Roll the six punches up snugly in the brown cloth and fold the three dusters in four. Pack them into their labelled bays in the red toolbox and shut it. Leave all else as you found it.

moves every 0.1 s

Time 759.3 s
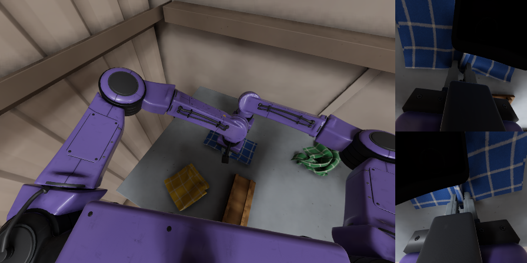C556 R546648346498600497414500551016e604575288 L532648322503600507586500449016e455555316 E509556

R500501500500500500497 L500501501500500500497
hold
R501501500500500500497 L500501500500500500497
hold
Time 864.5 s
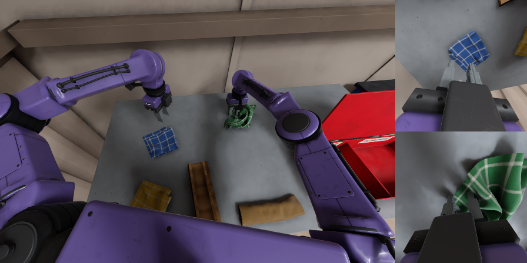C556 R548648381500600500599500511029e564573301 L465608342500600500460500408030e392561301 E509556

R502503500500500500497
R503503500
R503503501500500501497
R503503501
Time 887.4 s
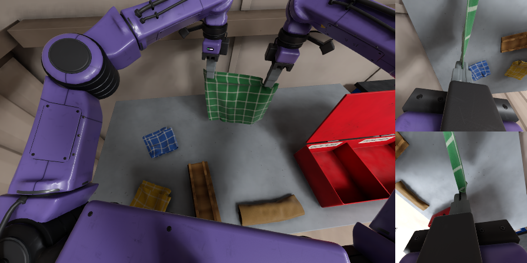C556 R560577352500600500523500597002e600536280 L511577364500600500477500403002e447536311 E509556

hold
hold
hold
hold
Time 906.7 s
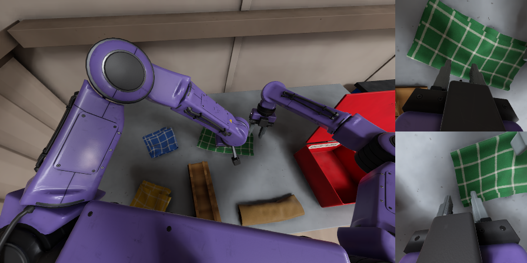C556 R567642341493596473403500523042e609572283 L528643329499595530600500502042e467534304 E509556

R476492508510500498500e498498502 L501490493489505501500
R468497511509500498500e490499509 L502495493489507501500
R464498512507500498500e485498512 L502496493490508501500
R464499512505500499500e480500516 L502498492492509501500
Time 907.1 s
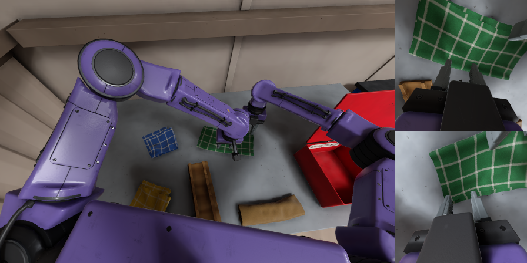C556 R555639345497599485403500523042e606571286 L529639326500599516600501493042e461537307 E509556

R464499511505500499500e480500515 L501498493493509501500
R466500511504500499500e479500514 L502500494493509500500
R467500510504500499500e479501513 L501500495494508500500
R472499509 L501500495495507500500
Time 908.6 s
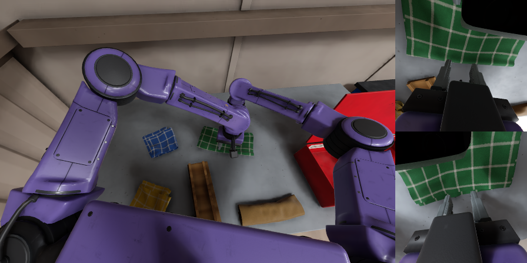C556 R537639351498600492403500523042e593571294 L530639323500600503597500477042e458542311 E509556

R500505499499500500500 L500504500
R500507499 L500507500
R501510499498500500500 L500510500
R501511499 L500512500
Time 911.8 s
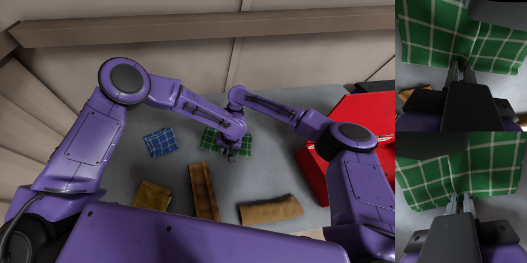C556 R538648351497599487403500523015e591577295 L530648323501600504597500477016e460547313 E509556

R501503500500500500497 L500501500499500500497
L500501500500500500497
R500503500500500500497 L500501501500500500497
L501501501500500500497
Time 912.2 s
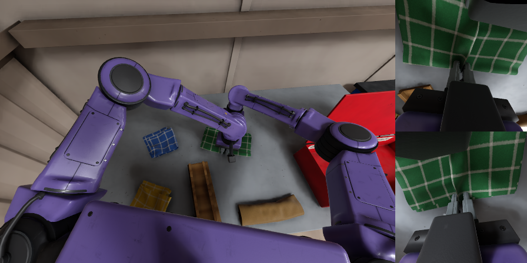C556 R538648351497599487403500523012e592577295 L530648323501600504597500477008e460547313 E509556

R500503500500500500497
L500501500500500500497
R501503500499500500497
hold
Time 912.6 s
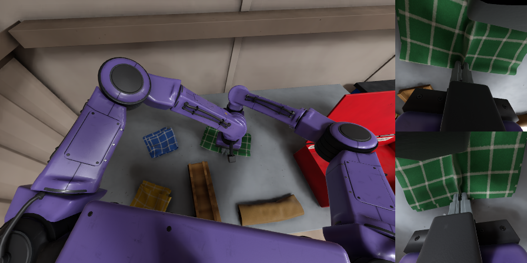C556 R538648351497599487403500523005e592577295 L530648323501600504597500477005e460547313 E509556

R501503500500500500497
R500503500500500500500
L500501501500500500506
R500503500500500500506
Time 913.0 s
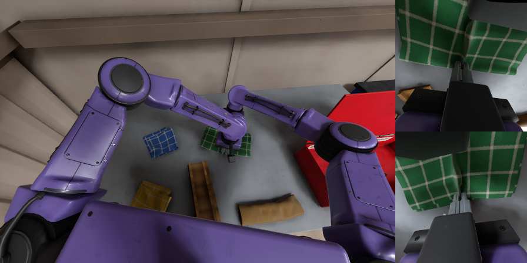C556 R538648351497599487403500523004e591577295 L530648323501600504597500477005e460547313 E509556

hold
R501503500500500500506
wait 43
R500502500499500500504 L500501500500500500504
hold
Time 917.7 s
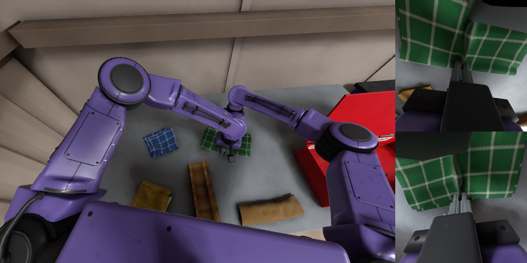C556 R538648351497599487403500523005e592577295 L530648323501600504597500477005e460547313 E509556

hold
R501501500 L500500500
L500499500
R500499500 L500498501
R500496500 L500495501
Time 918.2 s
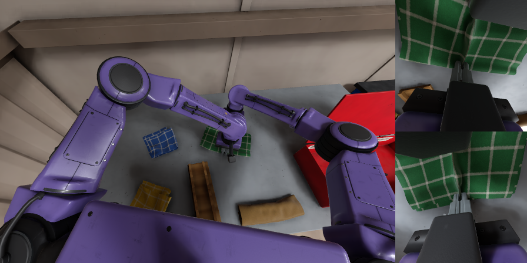C556 R538648351497599486403500523005e591577294 L530648323501600504597500477005e460547312 E509556

R500493500 L500493500
R500490500 L500490500e496498500
R500488499 L500488499
R500487499 L500487500
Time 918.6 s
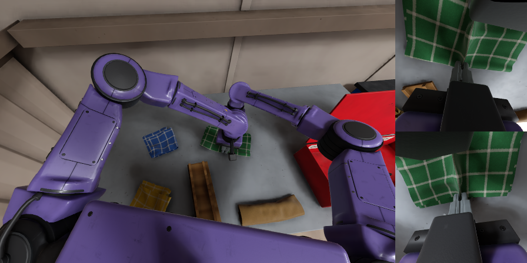C556 R538644350497599486403500523004e592575294 L530644323501600504597500477005e459545312 E509556

R500486500 L501486500
R500487500 L500487500
R500487500 L500487500
R500487500 L500488500
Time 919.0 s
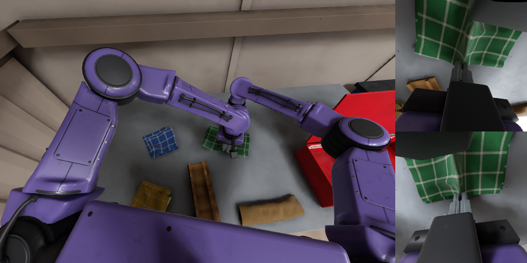C556 R538639350497599486403500523004e592572294 L530639323501600504597500477005e458542311 E509556

R500488500 L500488500
R500490500 L500489500
R500491500 L500491499
R500493500 L500494500
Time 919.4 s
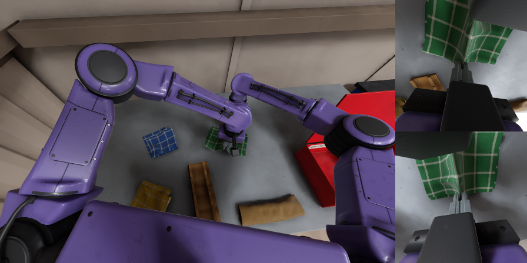C556 R538635351497599486403500523004e593569294 L530635323501600504597500477005e457540310 E509556

L500496500
hold
hold
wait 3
R499499499
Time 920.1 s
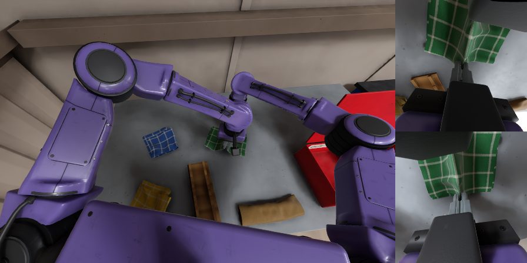C556 R538634350497599486403500523004e593569294 L530634323501600504597500477005e457539310 E509556

hold
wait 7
R500499500 L500499500
R500497500 L500497500
R500494500 L500494500
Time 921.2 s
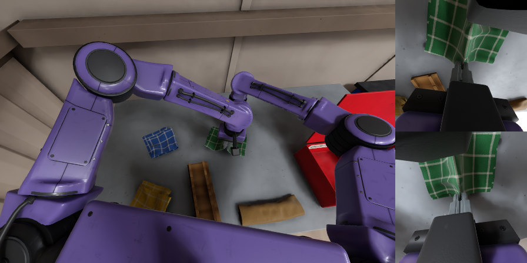C556 R538634350497599486403500523004e593569294 L530634323501600504597500477005e457539310 E509556

R500492499 L500491499e496499500
R500488499 L500488499
R500485500 L499486500
R500483500 L500483500
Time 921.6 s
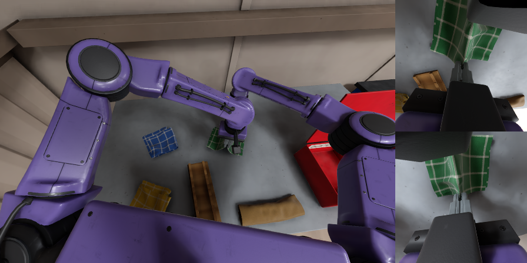C556 R538630350497599486403500523004e593566294 L530630323501600504597500477005e455538310 E509556

R500483500e501495499 L500483500
R499482499 L500482500
R500483500 L500482500
R500482500 L500482500
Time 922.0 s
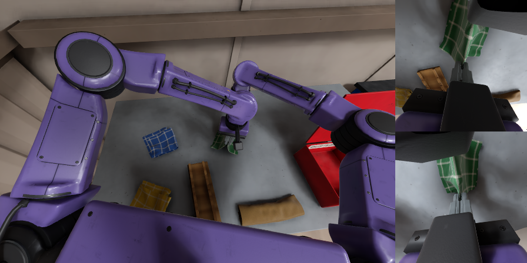C556 R538624350497599486403500523004e593564294 L530624323501600504597500477005e454535308 E509556

R500482500 L500482500e495495498
R500482500 L500483500
R500484500 L500484500
R500486500 L500486500
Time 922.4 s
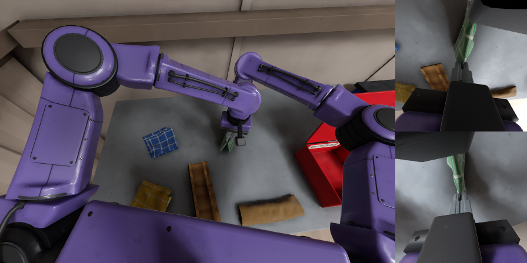C556 R538617350497599486403500523004e593560293 L530617323501600504597500477005e452532307 E509556

R499489500 L500489500
R500492500 L500492500
R500495500 L500495500
R500497500
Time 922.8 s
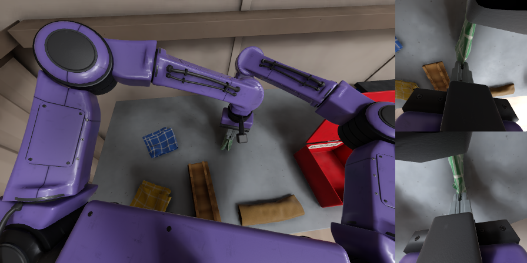C556 R538614350497599486403500523004e593559293 L530614323501600504597500477005e452531307 E509556

hold
hold
hold
hold
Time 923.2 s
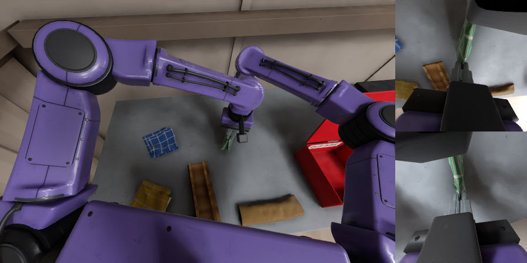C556 R538614350497599486403500523004e593558293 L530614323501600504597500477005e452531306 E509556

hold
hold
hold
hold
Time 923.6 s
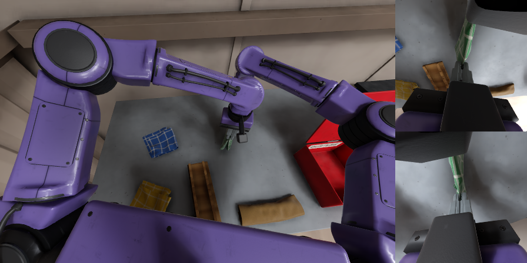C556 R538614350497599486403500523004e593558293 L530614323501600504597500477005e452531306 E509556

hold
hold
hold
hold
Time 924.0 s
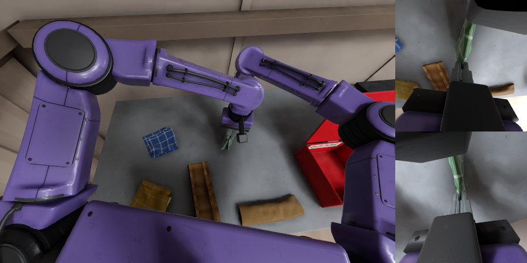C556 R538614350497599486403500523004e593558293 L530614323501600504597500477005e452531306 E509556

hold
hold
hold
hold
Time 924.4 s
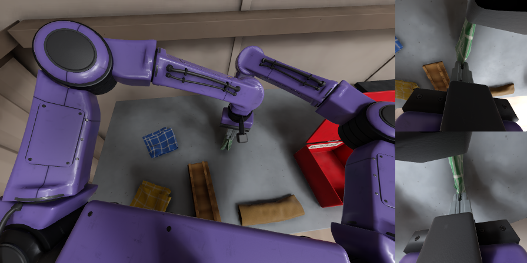C556 R538614350497599486403500523004e593558293 L530614323501600504597500477005e452531306 E509556

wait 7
R501500499 L501500499
R502500499 L502499499
R505500498 L505499498499500499500
R508499498 L508499498
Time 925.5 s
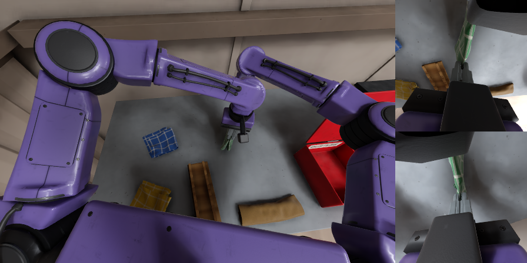C556 R539614350497599486403500523004e593558293 L531614322501600503597500477005e453531306 E509556

R511499497500500499500 L511500497499500498500
R514499497500500498500 L514500497500500498500
R515500496499500497500 L515500496500500496500
R513500497499500497500 L513500496499500495500
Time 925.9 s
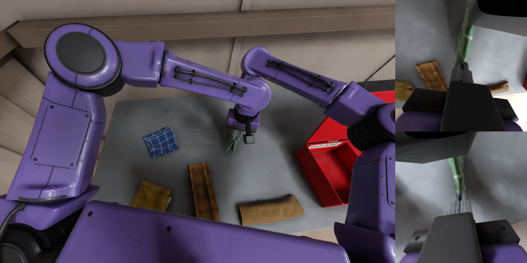C556 R544614349499599486403503523004e596558291 L536614321504600503597496477005e455532306 E509556

R506503498499500496500 L505502499499500494500e493507506
R497505501499500496500 L497505501498500494500
R490508502499500496500 L491508503499500495500
R488509503e489506507 L488509503499500495500
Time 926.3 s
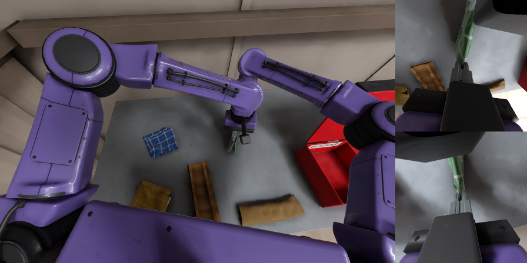C556 R543615349504599484403507523004e594557292 L536615321511599501597489477005e452534308 E509556

R489510502500500498500 L488510502499500496500
R490509502500500498500 L489510502499500496500
R489509502500500497500 L489509503499500497500
R488509503500500497500 L488509503499500496500
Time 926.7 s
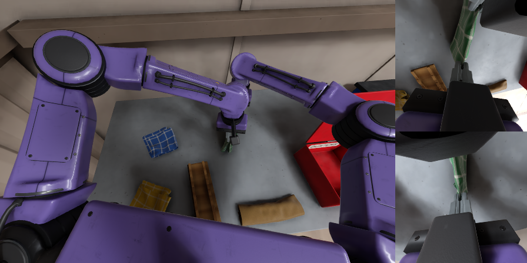C556 R539619350507599484403510523004e590559295 L531619323516599500596484477005e445535310 E509556

R488509503500500497500 L488509503499500496500
R488509503499500497500 L488509502499500495500
R489509503 L489509503499500495500
R489509502499500497500 L489509502499500495500
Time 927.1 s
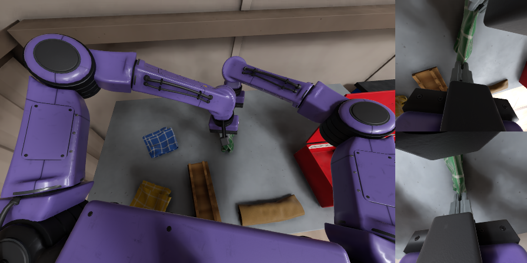C556 R534622351510598483404514523004e584560297 L527623324522597499595478477005e439537311 E509556

R489510502 L489509502498500496500
R489510502500500497500 L489510502499500496500
R489510503500500498500 L489511502499500497500e484511504
R489510503500500497500 L490511502499500496500
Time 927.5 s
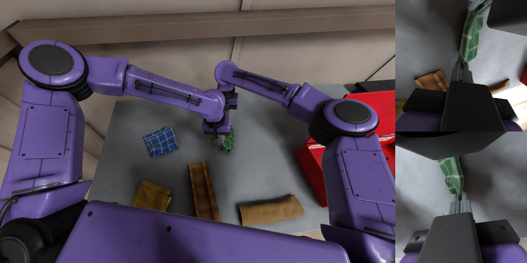C556 R530626352513598483404517523004e579562299 L523626324527596497594473478005e433540313 E509556

R490510503 L490510502499500496500
R490511502500499498500 L490510503499500496500
R490511502500500498500 L489510502499500497500
R490511501499500498500 L490510502499500497500
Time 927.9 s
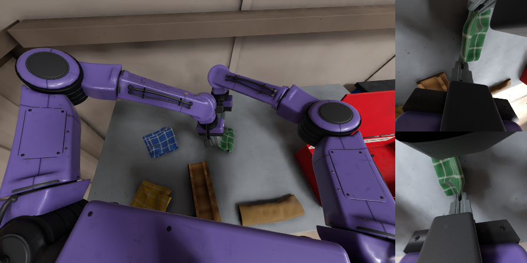C556 R527630353516597482405520523004e573564300 L519630325531595496592468478005e427544313 E509556

R489510502499500498500e484511503 L490511502499500497500
R489510503500500498500 L490511503499500497500
R489511503500500498500 L489511503500500497500
R490510502500500498500 L489511503500500497500
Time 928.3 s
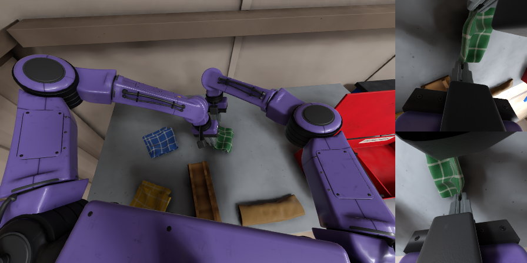C556 R523634354519596481405523523004e567567301 L515634326535594495591465478005e422547313 E509556

R490511502500500498500 L489511502499500497500
R490511502500500498500 L490511502
R490511503 L490510502499500498500
R490510502500500499500 L490510502500500498500
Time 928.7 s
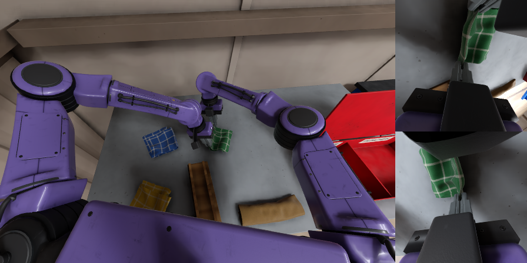C556 R519638355521596481406525523004e561570301 L512638327538592494590462479005e418550313 E509556

R490511502500500499500 L489510502500500497500
R489510502500499498500 L489510502500500498500
R489510503 L489510503499499498500e486510498
R489509503 L489510503e487510498
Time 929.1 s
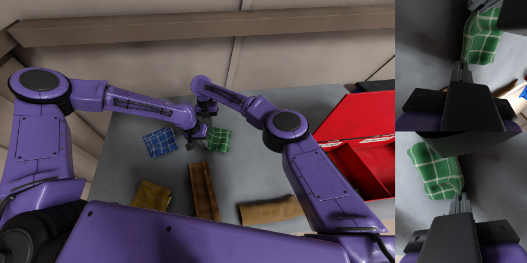C556 R516641355522595481406527522004e554573301 L508641328540591494589459479005e414553313 E509556

R491508503500500499500 L490508503500500499500
R492506502 L493506502500500499500
R494505501 L495504501
L497503500
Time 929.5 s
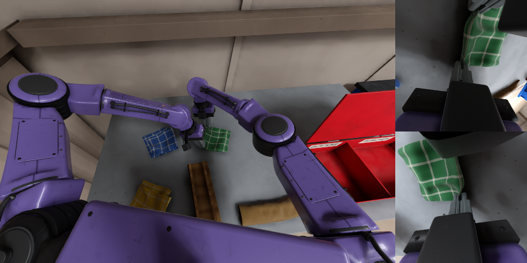C556 R512644356523595480406527522004e548576300 L505644329542591494588458479005e410556312 E509556

R499501500
hold
R500500500 L500500500
hold
hold
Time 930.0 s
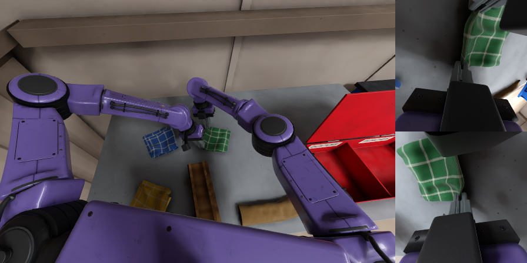C556 R512644356523595481406527522004e547576300 L505644329541591494588458479005e410556312 E509556

R500499499 L501499500
R502497499 L503497500500500501500
R505494499 L506494499501500503500
R507491499500501501500 L508491498502500505500
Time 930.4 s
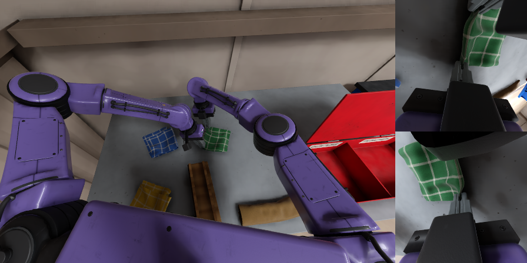C556 R512644356523595481406527522004e549575300 L505644329541591494589459479005e412554312 E509556

R510487498 L511487497502500507500
R511483497500500502500 L513483496502500508500
R512480496500500503500 L514481496502500509500
R512479496500500503500 L513480497502500509500e524480500
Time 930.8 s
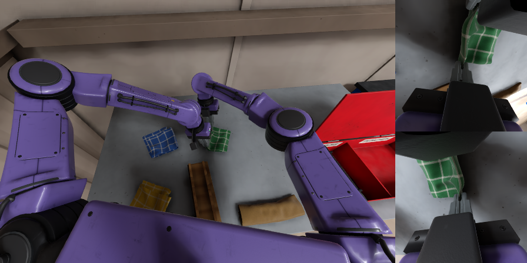C556 R516638355521596481406525522004e557570301 L510638327531595497593469478005e420547313 E509556

R512478497500500503500e526488500 L512478497502501509500e523482499
R511478498501500504500 L510477497502501509500e521482497
R510477498501500505500 L508477498502501508500e520482496
R509477498501501505500 L508476498502500508500e518483495
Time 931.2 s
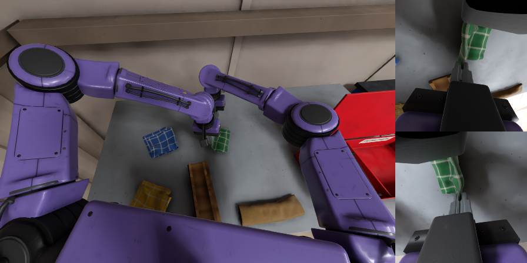C556 R520630354516597482405520523004e566566301 L514630327520598499595480477005e428540312 E509556

R509475498501501506500 L507476499501501507500e516484495
R508476499501502506500 L506475499501502507500e514485494
R507475499501502506500 L504475500501503506500e511486494
R506475498501503506500 L503475499502503506500e510487493
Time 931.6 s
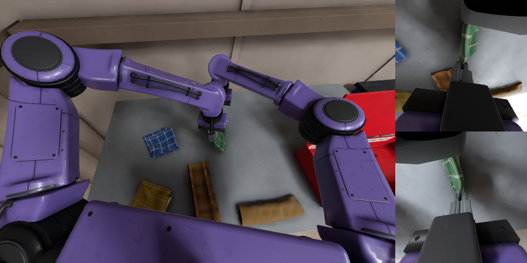C556 R523621354508598484404512525004e574561300 L516621326512599500596489475005e433535310 E509556

R503474497501504506500 L502475498502503505500
R502474495501505505500 L500475497501504504500
R501475493501506504500 L497475495501506504500
R500476491501507503500 L494475493501508504500
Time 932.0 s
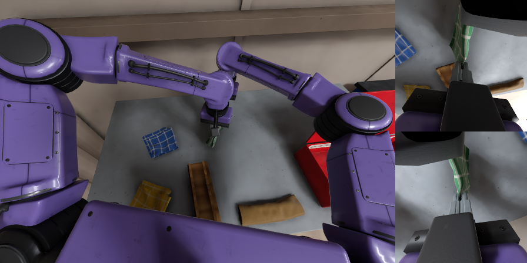C556 R524611352501599485405505531004e580556298 L516611325506600502595494470005e434530307 E509556

R499476489501509503500 L491476492501509504500
R499477487501510503500 L490477491501510503500e490493494
R500477486501511503500 L489478491501511502500
R500478487500512502500 L489478491501512502500
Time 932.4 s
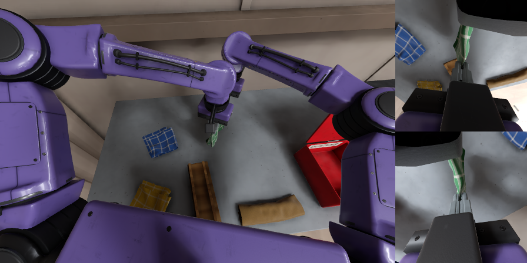C556 R524603348495599488409501542004e585550294 L512603322503600503591498458005e431527304 E509556

R500478486500512501500e511486491 L488479492500512502500
R500479486500512501500e510488492 L489478493500512502500
R500479486500512501500 L490479493500512501500
R500480486499512500500 L491479493500513501500
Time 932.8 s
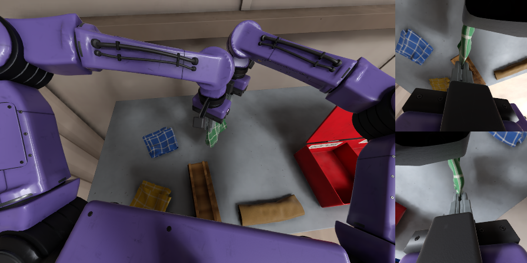C556 R524595343492599489417499556004e589546291 L508595320502600503583500444005e426525302 E509556

R500480486499513500500 L490481493500513500500
R500481486500512500500 L490481493500512500500
R499482486500512500500 L491483494500512500500
R500484487500511500500 L492484495500511501500e490501498
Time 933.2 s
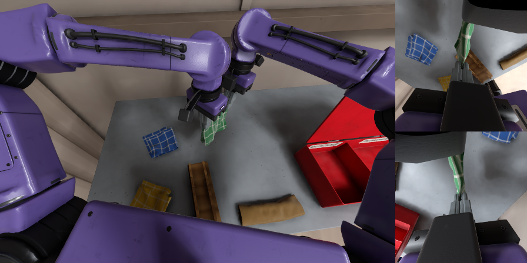C556 R524588338490599490427499568004e592540287 L505588317503600503573500432005e422523299 E509556

R500486489499510500500 L493487496500510501500
R500489491499508500500 L494490497499508500500
R500493494499506500500 L496493498499506500500
R500496496500504500500 L497496499
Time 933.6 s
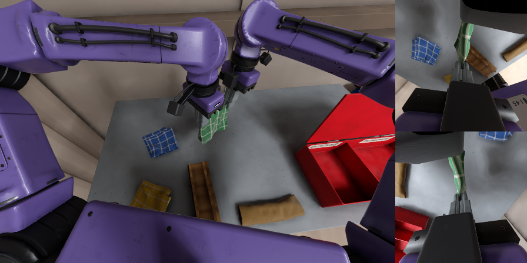C556 R524584334489599491435500576004e593536284 L503584316503600502565500424004e419524299 E509556

R500498498 L499498499500502500500
L500499499
hold
hold
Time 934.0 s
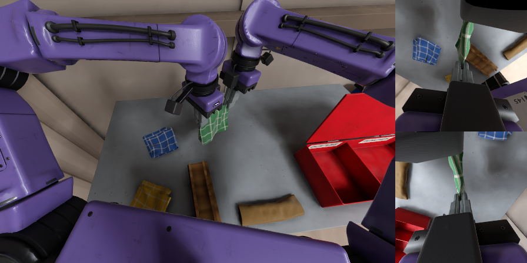C556 R524583334489599491436500577004e594535284 L502583316503600502564500423004e418524299 E509556

hold
hold
hold
hold
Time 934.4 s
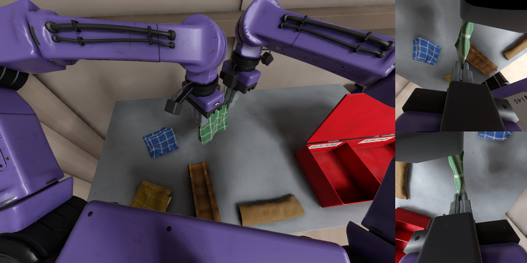C556 R524583334489599491436500577004e594535284 L502583315503600502564500423004e418524299 E509556

hold
hold
hold
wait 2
B499500500
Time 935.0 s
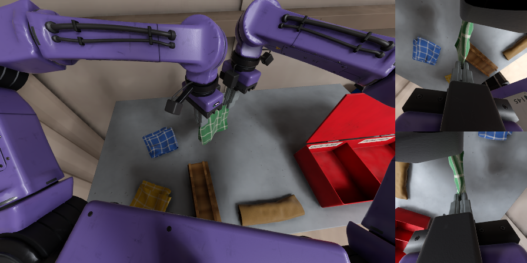C556 R524583334489599491436500577004e594535284 L502583315503600502564500423004e418524299 E509556

B491500500
B477500500
B462500500
B450500500
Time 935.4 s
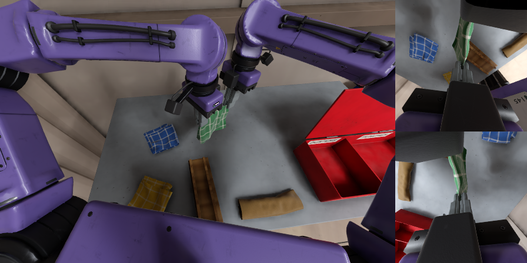C556 R524584333489599490436500577004e593535282 L502584315502600501564499423004e418524297 E509556

B443500500
B443500499
B449500499
B460500500
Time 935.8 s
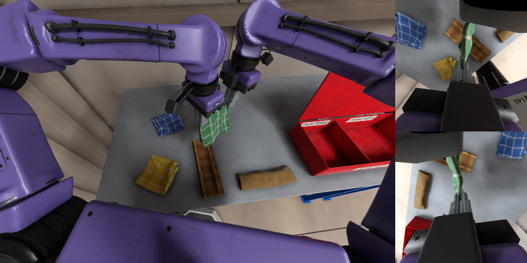C556 R524583334489599492436500577004e593536282 L502583316503600503564500423004e418524298 E509556

B475500500
B491500499
B500500494
B501500486
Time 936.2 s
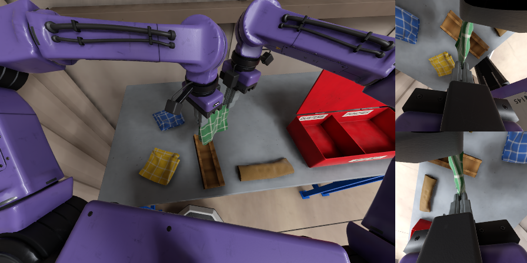C556 R524583334489599492436499577004e594536285 L502583316503600503564500423004e419524301 E509556

B500500477
B500500468
R501498496 B500500460
B500500453
